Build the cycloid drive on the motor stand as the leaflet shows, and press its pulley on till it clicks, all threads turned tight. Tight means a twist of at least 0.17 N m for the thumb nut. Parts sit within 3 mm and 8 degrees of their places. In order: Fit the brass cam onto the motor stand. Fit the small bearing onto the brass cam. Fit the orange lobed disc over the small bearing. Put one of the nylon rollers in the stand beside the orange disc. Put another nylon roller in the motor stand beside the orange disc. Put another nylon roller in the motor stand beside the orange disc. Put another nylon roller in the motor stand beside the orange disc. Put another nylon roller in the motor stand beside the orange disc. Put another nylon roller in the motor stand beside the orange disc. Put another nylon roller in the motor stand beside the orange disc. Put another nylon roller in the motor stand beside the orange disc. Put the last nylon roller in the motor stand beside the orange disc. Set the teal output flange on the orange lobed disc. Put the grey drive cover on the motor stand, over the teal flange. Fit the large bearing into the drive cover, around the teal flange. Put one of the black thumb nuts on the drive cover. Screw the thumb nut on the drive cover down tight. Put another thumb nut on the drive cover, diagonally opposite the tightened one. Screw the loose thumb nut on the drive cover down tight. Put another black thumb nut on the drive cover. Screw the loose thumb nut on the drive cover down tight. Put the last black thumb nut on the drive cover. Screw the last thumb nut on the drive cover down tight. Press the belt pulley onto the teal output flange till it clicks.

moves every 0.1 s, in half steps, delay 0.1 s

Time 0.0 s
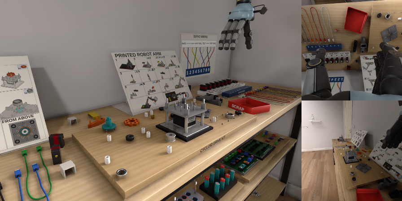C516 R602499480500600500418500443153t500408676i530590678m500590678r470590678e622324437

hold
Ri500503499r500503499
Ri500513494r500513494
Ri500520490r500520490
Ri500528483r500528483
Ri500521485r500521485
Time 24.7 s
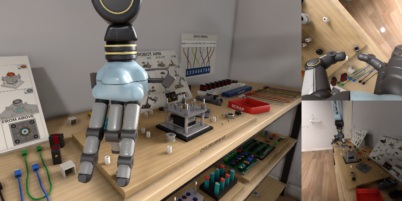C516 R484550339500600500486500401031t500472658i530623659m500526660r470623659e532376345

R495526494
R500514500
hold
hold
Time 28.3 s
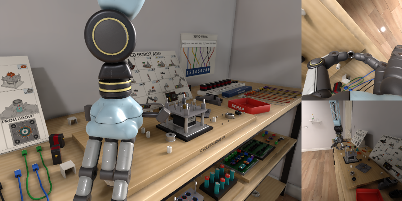C516 R482564335500600500486500401016t500478659i530622659m500517661r470622659e529390342

Rt500503498i500499501m500493497r500499501
Rt500504498i500499501r500499501
Rt500505498i500499500m500493497r500499501
Ri500498502m500492497r500498502
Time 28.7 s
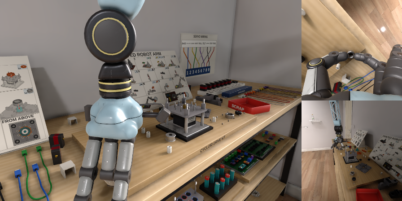C516 R482564335500600500486500401016t500477658i530619662m500516660r470619662e529390342

Rt500506497i500497502m500491496r500496503
R500496500i500493505
R500486500t500507497m500490495r500497502
R503472505t500508496i500493505m500489494r500495503
R511460512i500494504m500488494r500494504
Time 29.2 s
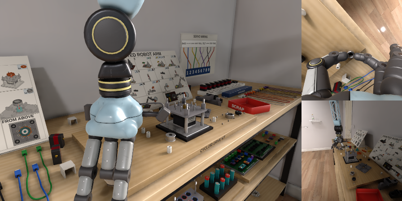C516 R481563335500600500486500401016t500477658i530612667m500516660r470615665e529389342

R523456531500502500500t500509496i500494504m500487494r500493505
R535456549500504500500t500509495m500487493r500492505
R550458571499506498500i500496502m500486492
R560456584499508498500
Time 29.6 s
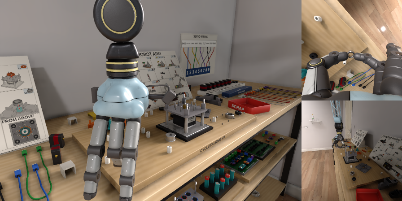C516 R485555340499600500485500401015t500478659i530606671m500516661r470607671e531379346

R564452588499510498500t500510495i500496502r500496502
R565450590500510500500i500495502r500495502
R565452590502508499500
R566456592501508497500i500495502r500495502
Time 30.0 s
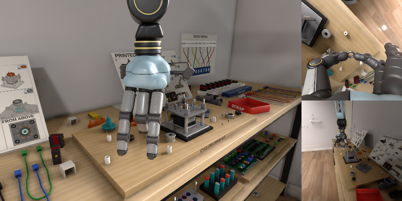C516 R498546358499600500479500402015t500478659i530601674m500516660r470601674e535367359

R567462594501510497500i500496502r500496502
R569470597499510498500
R567480594500510500500
R565492590500510500500
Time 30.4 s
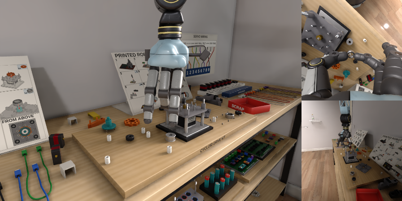C516 R512538377500600500473500404015t500478659i530596676m500516660r470596676e541357374

R555498580500508500500
R545504565501506497500
R529510543
R517516520
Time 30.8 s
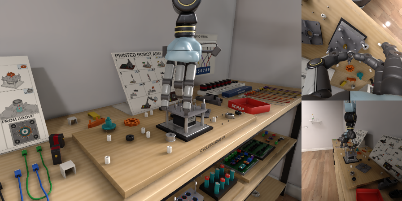C516 R523537393500600500467500406015t500478659i530595676m500516660r470595676e546355388

R506516508
R502508504500502500500
hold
hold
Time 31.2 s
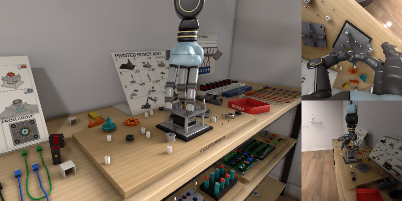C516 R525540396500600500466500406015t500478659i530595676m500516660r470595676e546357391

hold
hold
R504502498
R505504497
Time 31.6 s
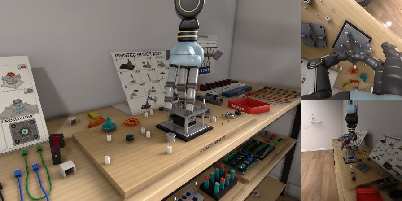C516 R525540396500600500466500406015t500478659i530595676m500516660r470595676e546357391

R505512497
R502518499
R501522502
R500518500
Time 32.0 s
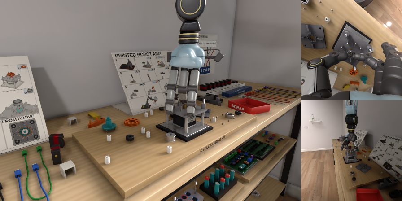C516 R526542396500600500466500406015t500478659i530595676m500516660r470595676e545359391

R500510500
hold
hold
hold
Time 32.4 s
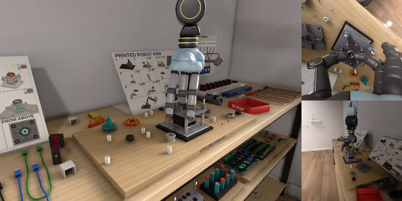C516 R526544396500600500466500406015t500478659i530595676m500516660r470595676e544361391

hold
R501498502
R504498503
hold
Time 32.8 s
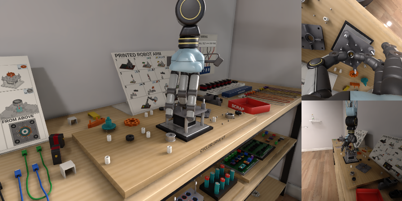C516 R526545396500600500466500406015t500478659i530595676m500516660r470595676e544361391

R504500503
hold
R504502500
hold
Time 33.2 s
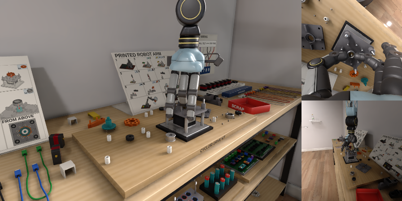C516 R526544396500600500466500406015t500478659i530595676m500517661r470595676e544361391

hold
R502500499
R499500498
hold
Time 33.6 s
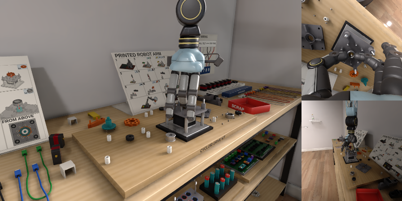C516 R526545396500600500466500406015t500478659i530595676m500516661r470595676e544361391

hold
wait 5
Rt500505497m500492496
Rt500500499m500499500
Rt500499500m500501500
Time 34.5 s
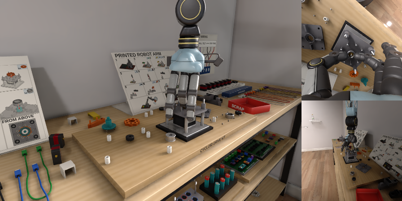C516 R526545396500600500466500406015t500478659i530595676m500516661r470595676e544361391

Rt500499500
Rt500498500m500502500
Rt500497500i500509496m500504500r500508496
R500500500t500495500i500517491m500507500r500517491
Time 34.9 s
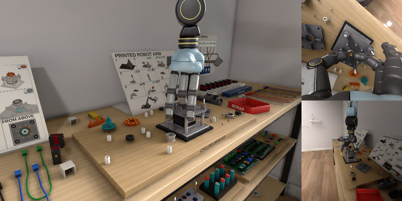C516 R526545396500600500466500406018t500477658i530595676m500518661r470595676e544361391

Rt500497500i500518489r500522486
Ri500515490
Ri500513490r500513490
Ri500510492r500509493
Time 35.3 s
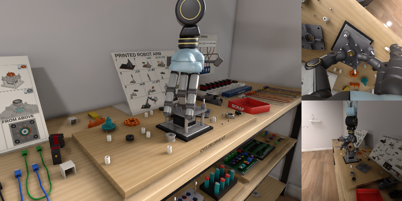C516 R526545396500600500466500406027t500473658i530616665m500524661r470617663e544361391

Ri500507494
hold
Rm500500499r500501499
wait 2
R500490500t500497499m500503500
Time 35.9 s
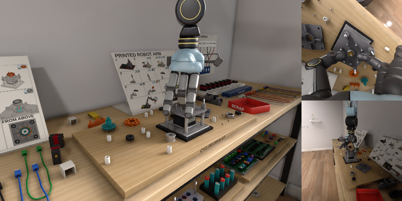C516 R526545396500600500466500406028t500473658i530624657m500524660r470624657e544361391

R500480500t500494499m500507500
R496466500500504500500t500491500m500510500
R488462502500512500500t500489505m500511505
R473470505500528500500t500491506m500509506
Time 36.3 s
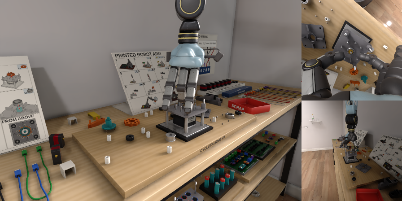C516 R525540396500600500464500407042t500467658i530624657m500532660r470624657e545358391

R460488510500542500500m500505505e497496486
R442498514500558500500
R430500514500568500500
R422500516500578500500
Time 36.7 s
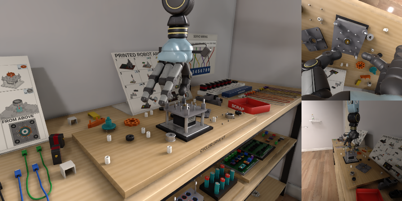C516 R516537398500600500435500424056t500459664i530624657m500539666r470624657e545356388

R419500518500582500500
R416506517500584500500
R416512517502584499500
R419526518503584501500
